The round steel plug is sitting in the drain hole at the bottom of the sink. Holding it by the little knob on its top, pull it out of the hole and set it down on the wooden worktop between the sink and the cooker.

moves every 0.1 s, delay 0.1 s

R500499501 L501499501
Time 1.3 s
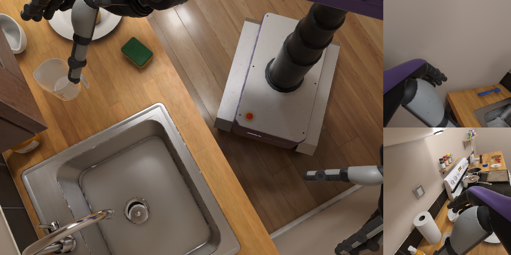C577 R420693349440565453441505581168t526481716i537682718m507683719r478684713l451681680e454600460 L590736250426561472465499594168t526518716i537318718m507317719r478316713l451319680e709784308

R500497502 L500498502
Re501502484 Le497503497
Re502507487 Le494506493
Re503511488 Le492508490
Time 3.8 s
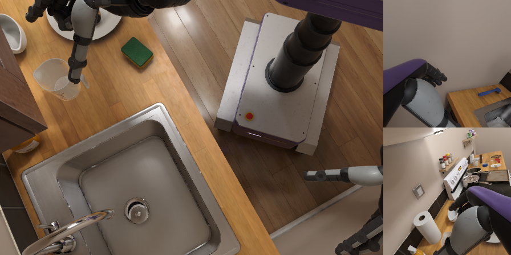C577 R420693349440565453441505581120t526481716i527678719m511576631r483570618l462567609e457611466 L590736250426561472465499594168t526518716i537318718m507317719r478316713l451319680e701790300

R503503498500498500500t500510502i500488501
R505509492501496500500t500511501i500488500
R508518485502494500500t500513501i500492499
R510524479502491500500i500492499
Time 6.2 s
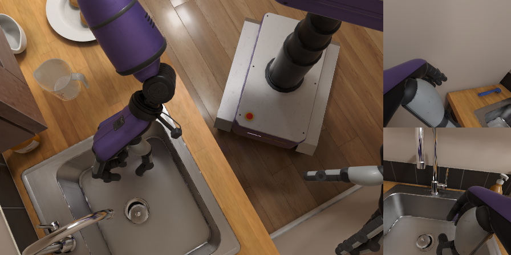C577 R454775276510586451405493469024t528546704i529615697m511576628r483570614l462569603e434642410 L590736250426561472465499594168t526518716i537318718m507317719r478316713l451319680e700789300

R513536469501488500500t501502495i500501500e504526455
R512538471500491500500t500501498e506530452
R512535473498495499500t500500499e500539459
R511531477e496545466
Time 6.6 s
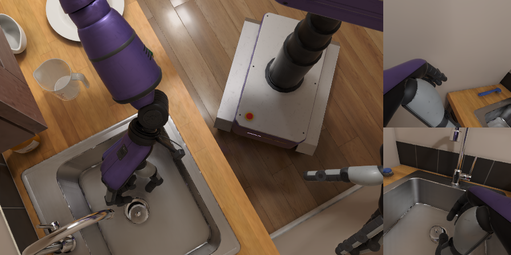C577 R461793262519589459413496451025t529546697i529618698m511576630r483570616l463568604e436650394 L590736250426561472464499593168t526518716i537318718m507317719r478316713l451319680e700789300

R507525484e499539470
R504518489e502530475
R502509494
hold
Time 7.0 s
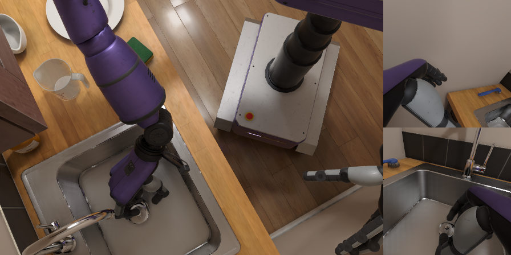C577 R464804254520589459414496450026t528545696i529618698m511576630r483570616l463568604e435662384 L590736250426561472464499593168t526518716i537318718m507317719r478316713l451319680e700789300

hold
hold
hold
hold
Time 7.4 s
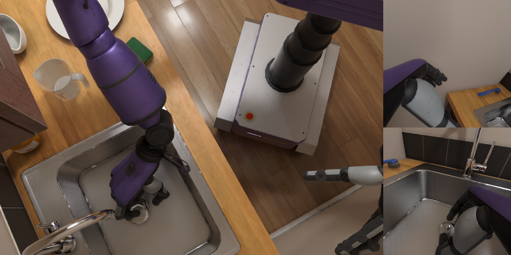C577 R464806253520588457414495450026t529545696i529618698m511576630r483570616l463568604e435664384 L590736250426561472465499594168t526518716i537318718m507317719r478316713l451319680e701789300

hold
R499497502
hold
hold
hold
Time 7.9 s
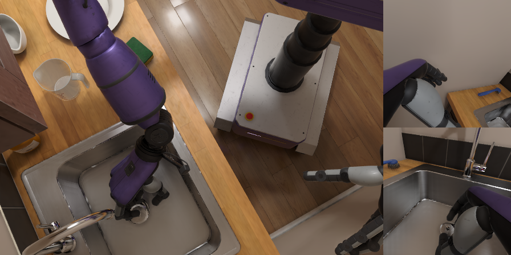C577 R464805253520588457414495450026t529545696i529618698m511576630r483570616l463568604e434664385 L590736250426561472465499594168t526518716i537318718m507317719r478316713l451319680e701790300

R495505498500500501500t500501500i500498500
R489510495t501504500i501495500
R484515492
R483517491500500500500i500495500
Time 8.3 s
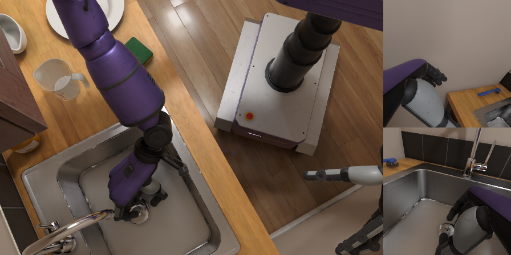C577 R462808252519588457414495450024t529546696i529617698m511576630r483570616l463568604e435665383 L590736250426561472465499594168t526518716i537318718m507317719r478316713l451319680e701790300

R486519494i499500500
R491518496t500505499i500497498m500500498r500500498l500500499
R495516499499501501500t500503500i500499500m499500500r499500500l500500501
R498513501t500503499i501496499m500500499r500500499l500500499
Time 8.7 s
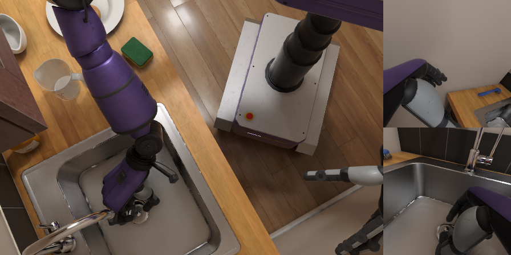C577 R456816249520589458414496449020t529549696i529614698m511576630r483570616l463568604e434671380 L590736250426561472465499593168t526518716i537318718m507317719r478316713l451319680e701789300

R500509501t500505499i501493498m500500495r500501495l501501496
R501506501t500499500i499500500m500500501r500500501l501500500
R501503501t500499501i499502501r500500502
R500500501t500497501
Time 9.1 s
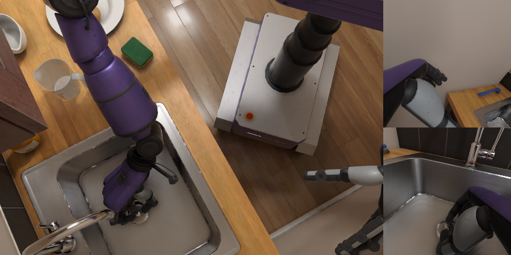C577 R455822248520588457414495450011t530555694i530608696m511576626r483571612l463569601e434675379 L590736250426561472465499594168t526518716i537318718m507317719r478316713l451319680e701789300

Rl500500501
hold
Rt500506500i501496500
R500498502i501495500
R500497502
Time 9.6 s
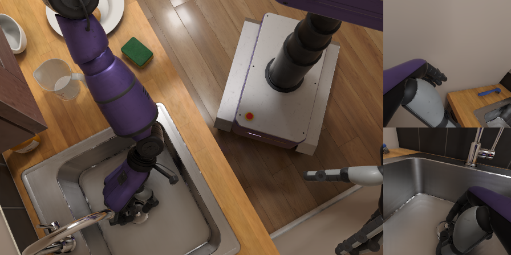C577 R455822248519588457414495450015t529553695i530612698m511576630r483570616l463568604e434676378 L590736250426561472465499594168t526518716i537318718m507317719r478316713l451319680e701790300

Ri500495500
Ri500495500
Ri500495500
Rt500502500i501494500
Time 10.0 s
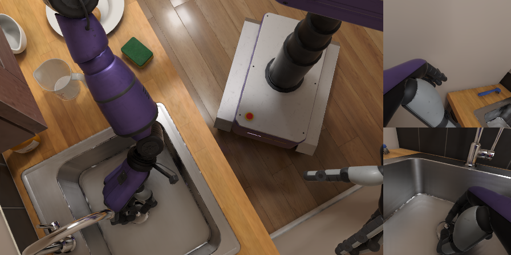C577 R455821248519588457414495450006t530558695i530606698m511576630r483570616l463568604e434675379 L590736250426561472465499594168t526518716i537318718m507317719r478316713l451319680e701790300

Rt500503500i500500499
Rt500499500
Rt500501499i500497498m500501499r500500499l501500499
Rt500503498i500493498m500500495r500500495l501501496
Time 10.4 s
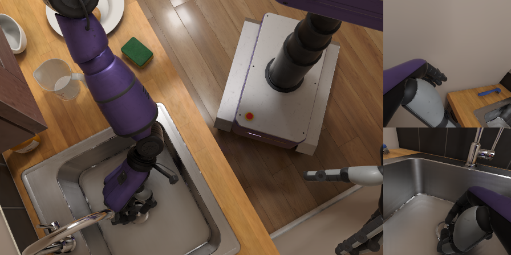C577 R455821248519588457414495450005t530559696i531605698m511576630r483570616l463568604e434675379 L590736250426561472465499594168t526518716i537318718m507317719r478316713l451319680e701790300

R500498501t500506498i501491497m500499494l501501495
R500496501t501506498m500500494r500500495l501501495
R500494501t501507498m500500494r500500495l501501496
R500490501i501494498m500500494r500501495l501501496
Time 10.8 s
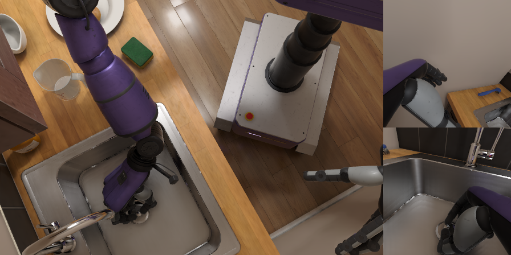C577 R455821248519588457414495450003t529559695i531601697m511576624r483570611l463569600e434675379 L590736250426561472465499594168t526518716i537318718m507317719r478316713l451319680e701790300

R500486501m500500495r500501495l501501496
R500482502m500500495r499501495l500501496
R501480502m500500495r499501495l500501496
R500480501m500500495r499501495l500501496
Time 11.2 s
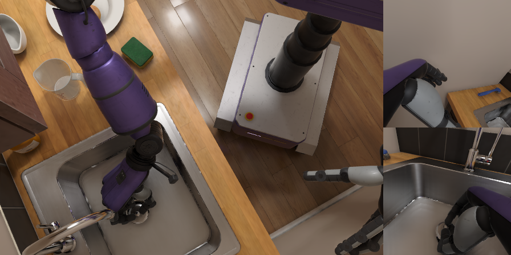C577 R455816248519588457413494450003t529560695i531601698m511576618r483571605l463571595e434671381 L590736250426561472465499594168t526518716i537318718m507317719r478316713l451319680e701790300

R500482501m500501496l500501496
R500485501m500502497r500502497l500501497
R500489501
R500494501m500502498r500503499l500501499
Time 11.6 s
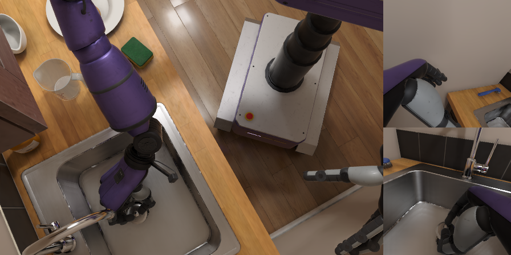C577 R455808248519588457413494450003t529560695i531601698m511577612r483572600l462572590e435665383 L590736250426561472465499594168t526518716i537318718m507317719r478316713l451319680e701790300

hold
Rr499502499
hold
R501497502
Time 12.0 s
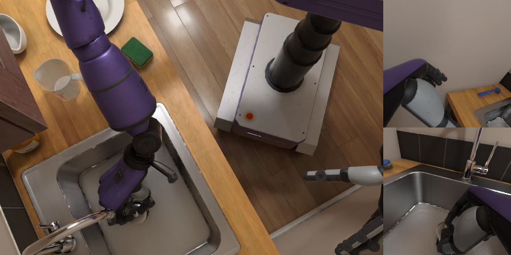C577 R455806248519588457414495450004t529560695i531601698m511579609r482575598l461573589e435664383 L590736250426561472465499594168t526518716i537318718m507317719r478316713l451319680e701790300

R501490506
R501482511
R503473518500501500500
R506468525501504500500
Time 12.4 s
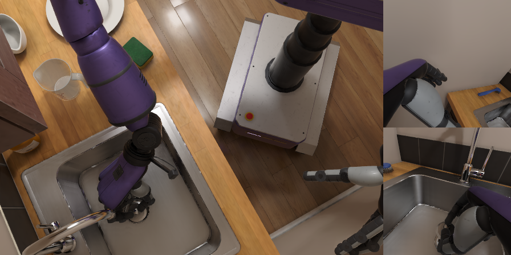C577 R456801251519588457413494450004t529560695i531601698m511579609r482575598l461574589e434662387 L590736250426561473465499594168t526518716i537318718m507317719r478316713l451319680e701790300

R507466532502509500500
R507466538502514500500
R506468540502517500500e506486502
R505472539503517500500e503495500
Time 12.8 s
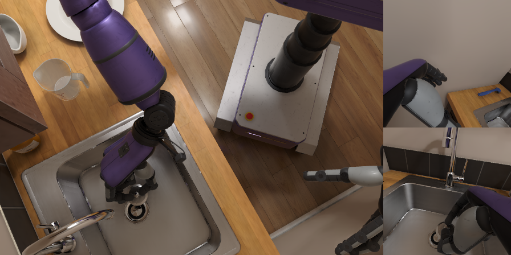C577 R458785266511588453406494466004t529560695i531601698m511579609r482575598l461574589e434651396 L590736250426561473465499594168t526518716i537318718m507317719r478316713l451319680e701790300

R504477538504517500500e506493495
R502479538504517500500
R501481539504517500500
R499483539504517500500
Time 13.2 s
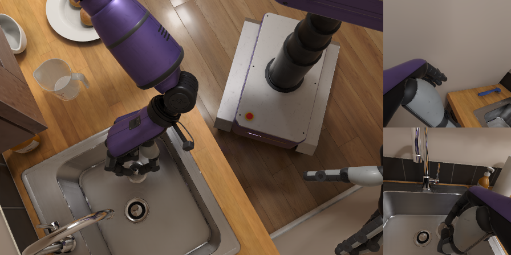C577 R459774283498588453400495493004t529560695i531601698m511579609r482575598l461574589e434647401 L590736250426561472465499594168t526518716i537318718m507317719r478316713l451319680e701790300

R497486540504517500500
R495487539503517501500e516483487
R494489540503518501500
R492490542504518500500
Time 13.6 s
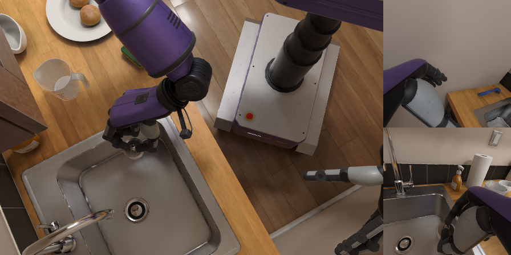C577 R457769298488589455401495516004t529560695i531601698m511579609r482575598l461574589e438640403 L590736250426561472465499594168t526518716i537318718m507317719r478316713l451319680e701790300

R489494543504518500500
R486498544504518501500
R484501545503519501500
R482504546503518501500
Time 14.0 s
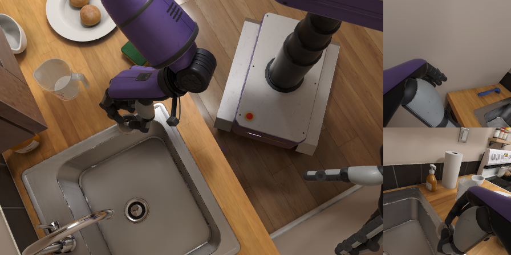C577 R451766320476590462411495545004t529560695i531601698m511579609r482575598l461574589e438637406 L590736250426561472465499594168t526518716i537318718m507317719r478316713l451319680e701790300

R480510544503514501500e491513501
R479514540503510501500
R481515532503506501500
R487515523
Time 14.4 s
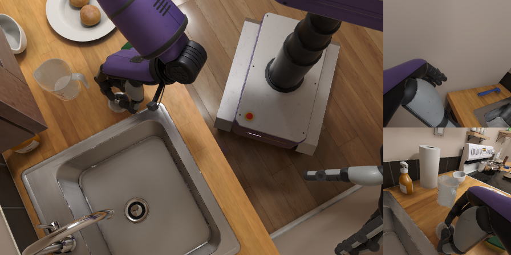C577 R443770336471590468420495559004t529560695i531601698m511579609r482575598l461574589e433642415 L590736250426561473465499594168t526518716i537318718m507317719r478316713l451319680e701790300

R493515514
R497513506
R499510502
R499506501
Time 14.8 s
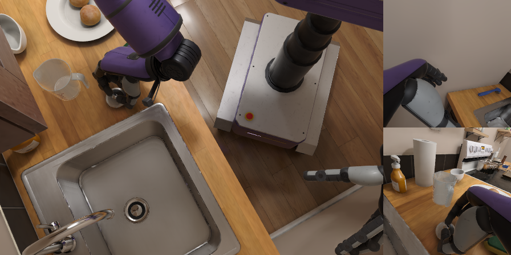C577 R439778342469590470421494561004t529560695i531601698m511579609r482575598l461574589e430646417 L590736250426561472465499594168t526518716i537318718m507317719r478316713l451319680e700790300

R500502502 L500499502
hold
hold
hold
R500500501t501504499i501495498
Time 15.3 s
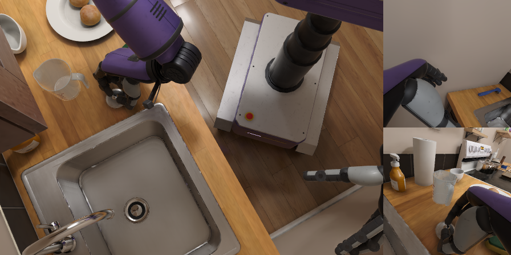C577 R439779342469590471421493561004t529560695i531601698m511579609r482575598l461574589e431646414 L590736250426561472465499594168t526518716i537318718m507317719r478316713l451319680e700790300

R500501501t500501499i500498499
Rt500499500i500501500
Rt500498500i500502500
Rt500497500i500503500
R500499502t500495501i499504500
R500494502t500489501i498512500m500498509r500500505l501497506
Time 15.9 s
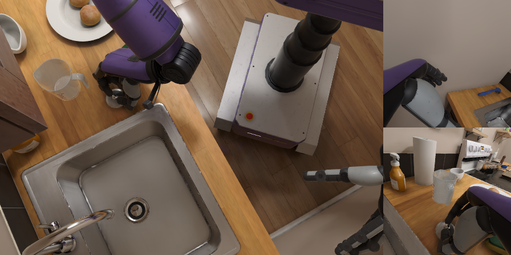C577 R439779342469590471421493561007t529558695i531604698m511579609r482575598l461574589e431646414 L590736250426561472465499594168t526518716i537318718m507317719r478316713l451319680e701790300

R501488502t500492501m500496513r500498507l501498505
R502481501m500498515r501496512l501496510
R502476501m500500511r501497509l500499505
R505469501500501501500m500501507r500501506e507489498
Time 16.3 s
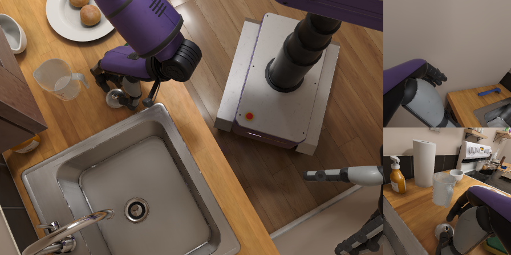C577 R440776343469590471421493561020t529549696i529615698m511576620r482573604l461571594e431644417 L590736250426561473465499594168t526518716i537318718m507317719r478316713l451319680e701790300

R508464502500501503500r500500504l500500503
R513463502500500504500m500500502r499500504l501500503
R517464502500500504500l501500503
R518469502500500504500r500499502l501500503
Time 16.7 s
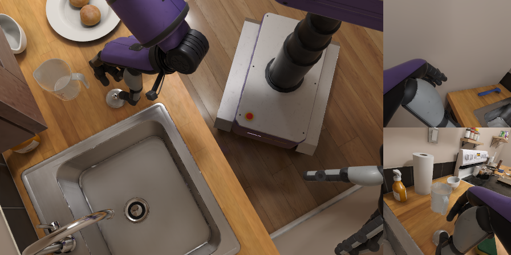C577 R443760343467589470421491561021t529548696i529616698m511576629r483571613l461569600e434637422 L590736250426561472465499594168t526518716i537318718m507317719r478316713l451319680e701790300

R517475502500500503500r500499501
R515482502501500503500l501499502
R511487502
R507494501l501499501
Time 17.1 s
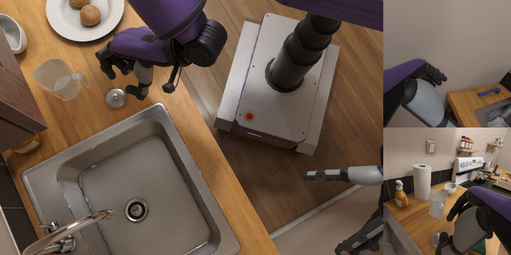C577 R450748343462587470422487561021t529548696i529616698m511576629r483570616l462569603e441628419 L590736250426561472465499594168t526518716i537318718m507317719r478316713l451319680e700790300

hold
hold
hold
hold
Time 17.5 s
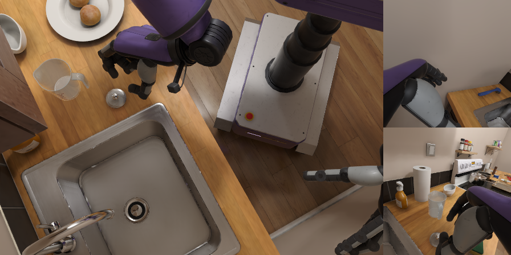C577 R452747343462588471422486561021t529548696i529616698m511576629r483570616l463568604e443627418 L590736250426561472465499594168t526518716i537318718m507317719r478316713l451319680e700790300

hold
hold
R501499501
hold
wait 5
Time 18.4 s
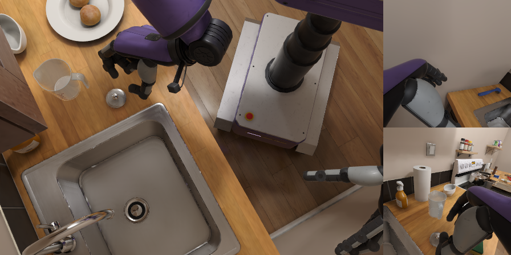C577 R452747343462588471422486561021t529548696i529616698m511576629r483570616l463568604e443627418 L590736250426561472465499594168t526518716i537318718m507317719r478316713l451319680e700790300

hold
hold
hold
hold
hold
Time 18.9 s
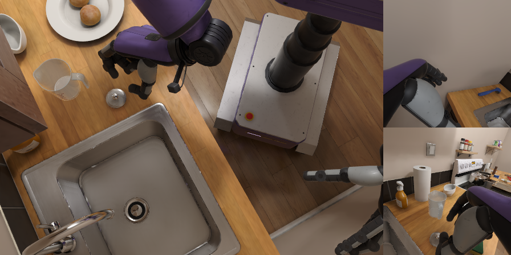C577 R452747343462588471422486561021t529548696i529616698m511576629r483570616l463568604e443627418 L590736250426561472465499594168t526518716i537318718m507317719r478316713l451319680e700790300

hold
hold
hold
hold
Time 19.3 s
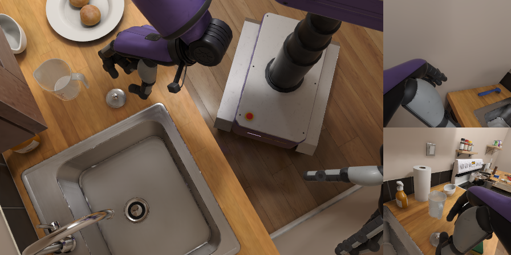C577 R452747343462588471422486561021t529548696i529616698m511576629r483570616l463568604e443627418 L590736250426561472465499594168t526518716i537318718m507317719r478316713l451319680e700790300

hold
hold
hold
hold
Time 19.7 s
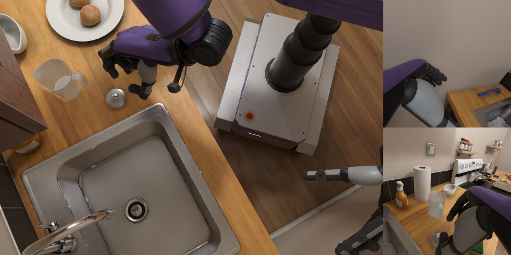C577 R452747343462588471422486561021t529548696i529616698m511576629r483570616l463568604e443627418 L590736250426561472465499594168t526518716i537318718m507317719r478316713l451319680e700790300

done
